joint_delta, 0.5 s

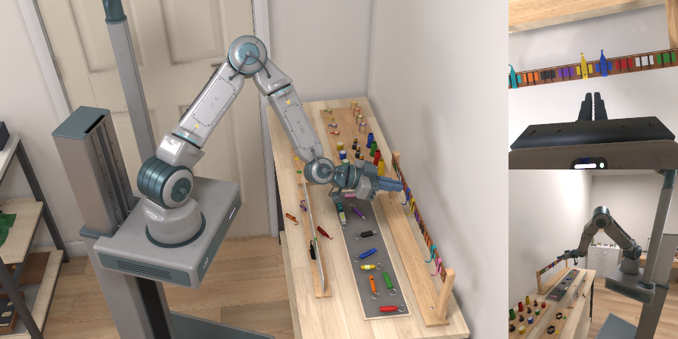R joints -68 51 -51 126 -5 -53 44, 616 249 233, 89 34 -32, -34 94 5, 4. Torso joints 591. Base. Camera 685 -926 1218, -30 73 -62, 94 32 -7

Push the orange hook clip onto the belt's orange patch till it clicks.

R487386584560608594376506 B500500500
